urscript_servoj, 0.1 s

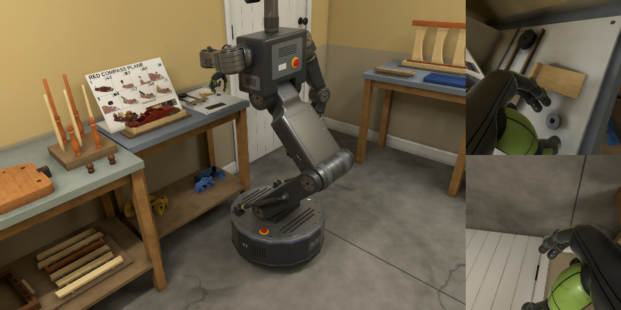R joints -11 26 -69 50 -68 -64 -11, 181 -362 434, 81 -59 4, 15 14 -98, 70, tips 15 5 124, 24 89 125, 6 90 126, -10 40 66, -22 39 60. L joints 80 -17 -98 54 55 -101 122, 517 -93 802, -1 1 -100, -64 -77 0, 41, tips 15 -19 124, 24 -75 125, 6 -75 125, -10 -40 66, -21 -39 60. Torso joints 343. Base. Camera -1033 1173 1443, 67 -57 -48, -68 -73 -7
servoj([-0.1835, 0.4463, -1.2120, 0.8717, -1.1910, -1.1109, -0.1916]) # right
rq_move(70) # right
set_thumb([0.015, 0.005, 0.124]) # right
set_index([0.024, 0.089, 0.125]) # right
set_middle([0.006, 0.090, 0.126]) # right
set_ring([-0.010, 0.040, 0.066]) # right
set_little([-0.022, 0.039, 0.060]) # right
servoj([1.4046, -0.3027, -1.7172, 0.9396, 0.9598, -1.7586, 2.1252]) # left
rq_move(146) # left
set_thumb([0.015, -0.019, 0.124]) # left
set_index([0.024, -0.075, 0.125]) # left
set_middle([0.006, -0.075, 0.125]) # left
set_ring([-0.010, -0.040, 0.066]) # left
set_little([-0.021, -0.039, 0.060]) # left
set_torso([0.343])
set_base([0.000, 0.000, 0.0000])

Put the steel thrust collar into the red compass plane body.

set_thumb([0.015, 0.004, 0.125]) # right
set_index([0.024, 0.089, 0.126]) # right
set_little([-0.021, 0.039, 0.060]) # right
servoj([1.4048, -0.3000, -1.7168, 0.9441, 0.9596, -1.7591, 2.1265]) # left
rq_move(145) # left
